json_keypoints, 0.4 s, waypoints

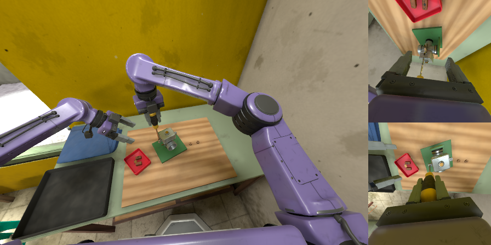R 486 96 273, 1 0 -100, 40 -92 0, 30. L 487 211 198, 9 -64 -77, 99 14 0, 85. Base. Camera 128 -6 641, 67 -4 -74, -7 -100 0
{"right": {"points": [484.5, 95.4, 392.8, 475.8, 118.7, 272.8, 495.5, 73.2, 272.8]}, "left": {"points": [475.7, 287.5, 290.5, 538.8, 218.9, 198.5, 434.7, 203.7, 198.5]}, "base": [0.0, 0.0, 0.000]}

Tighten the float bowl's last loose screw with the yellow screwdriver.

{"right": {"points": [486.8, 97.5, 390.6, 493.1, 105.8, 270.6, 480.4, 90.3, 270.5]}, "left": {"points": [476.6, 287.8, 290.5, 539.6, 219.1, 198.5, 435.5, 203.9, 198.6]}}
